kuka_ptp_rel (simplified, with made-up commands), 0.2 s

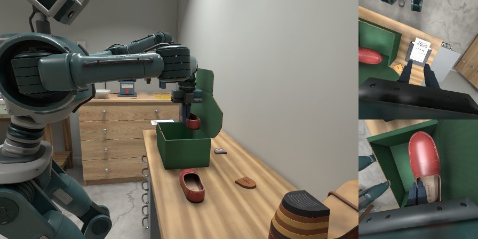R joints 96 14 -96 80 -83 87 -19, 494 -21 151, -1 0 -100, 99 -10 -1, 1. L joints 101 47 -83 97 100 -105 52, 465 226 257, 0 0 -100, 0 100 0, 30. Torso joints 365. Base. Camera 176 -849 387, 32 91 -25, 95 -32 3

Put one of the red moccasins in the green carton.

R: PTP_REL {A1 -2.35, A2 0.51, A3 -1.33, A4 0.30, A5 -1.92, A6 -2.22, A7 -1.16}
R: GRIP(0.0)
L: PTP_REL {A1 -0.02, A2 0.01, A3 -0.01, A4 -0.05, A5 -0.01, A6 0.01, A7 -0.06}
